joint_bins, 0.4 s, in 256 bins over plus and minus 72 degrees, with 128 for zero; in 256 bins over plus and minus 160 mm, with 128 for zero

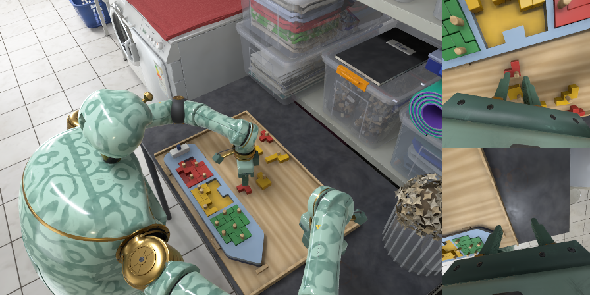R joints 125 70 -99 112 -121 116 7, 490 -357 165, -1 0 -100, -7 -100 0, 60. L joints 88 11 -73 94 119 -131 -82, 511 1 67, -1 0 -100, 47 88 0, 26. Torso joints 160. Base. Camera 131 -607 1014, 30 60 -74, 85 -52 -7

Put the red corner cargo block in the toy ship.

128 128 128 128 128 128 128 139 127 127 128 126 126 128 126 61 128 128 128 128
